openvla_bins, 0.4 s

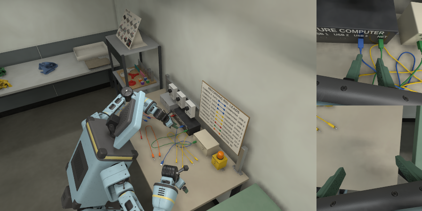R 123 467 1267, 30 58 76, 66 45 -60, 110. L 144 166 1734, 66 47 59, 25 60 -76, 31. Base. Camera 1310, -4 -78 -63

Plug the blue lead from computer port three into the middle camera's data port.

128 128 128 128 128 128 255 120 143 110 130 172 164 71 128 128 128
